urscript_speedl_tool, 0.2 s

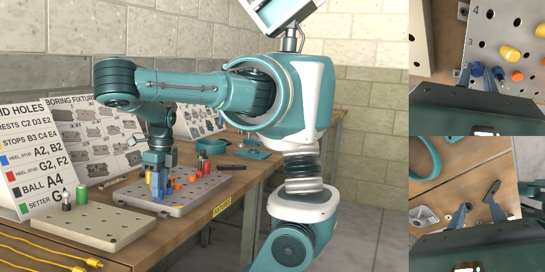R 107 264 1585, 0 100 0, 80 0 -60, 50. L -102 385 1091, 0 100 0, 44 0 90, 25. Base. Camera 431, 1 20 98, 100 -6 0

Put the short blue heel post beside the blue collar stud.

speedl(in_tool([0.000, 0.000, 0.000, 0.00, 0.00, 0.00]), a=5) # right
rq_move(138) # right
speedl(in_tool([0.000, 0.000, 0.000, 0.00, -0.01, 0.00]), a=5) # left
rq_move(171) # left
set_base([0.000, 0.000, 0.00])
